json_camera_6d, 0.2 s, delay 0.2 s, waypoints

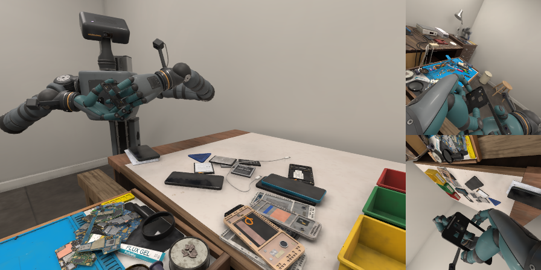R -248 -118 585, 85 -51 -16, 53 82 22, 72, tips 15 3 125, 24 91 126, 6 91 126, -10 40 66, -21 39 60. L -249 -106 542, -91 41 8, -3 -24 97, 27, tips 16 -18 107, 16 -75 108, 6 -45 63, -11 -43 57, -22 -41 52. Camera 269, 1 -97 -24
{"right": {"position": [-0.248, -0.118, 0.585], "rotation": [-0.024, 0.271, -0.962, 0.532, 0.818, 0.217], "gripper": 0.072, "thumb": [0.015, 0.003, 0.125], "index": [0.024, 0.091, 0.126], "middle": [0.006, 0.091, 0.126], "ring": [-0.010, 0.040, 0.066], "little": [-0.021, 0.039, 0.060]}, "left": {"position": [-0.249, -0.106, 0.542], "rotation": [-0.415, -0.880, -0.232, -0.025, -0.244, 0.970], "gripper": 0.027, "thumb": [0.016, -0.018, 0.107], "index": [0.016, -0.075, 0.108], "middle": [0.006, -0.045, 0.063], "ring": [-0.011, -0.043, 0.057], "little": [-0.022, -0.041, 0.052]}}

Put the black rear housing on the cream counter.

{"right": {"position": [-0.248, -0.118, 0.585], "rotation": [-0.024, 0.271, -0.962, 0.532, 0.818, 0.217], "gripper": 0.056, "thumb": [0.015, 0.010, 0.124], "index": [0.023, 0.089, 0.126], "middle": [0.006, 0.088, 0.125], "ring": [-0.010, 0.040, 0.066], "little": [-0.021, 0.039, 0.059]}, "left": {"position": [-0.248, -0.107, 0.542], "rotation": [-0.417, -0.878, -0.233, -0.026, -0.245, 0.969], "gripper": 0.011, "thumb": [0.017, -0.028, 0.105], "index": [0.018, -0.064, 0.105], "middle": [0.006, -0.045, 0.063], "ring": [-0.010, -0.042, 0.057], "little": [-0.022, -0.041, 0.051]}}
